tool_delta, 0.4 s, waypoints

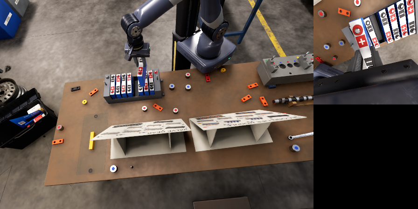R -125 641 551, 0 100 0, -100 0 5, 26. Base. Camera 1756, -6 90 44, 100 7 0

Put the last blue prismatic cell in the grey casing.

R499564538499500486474 B500500500
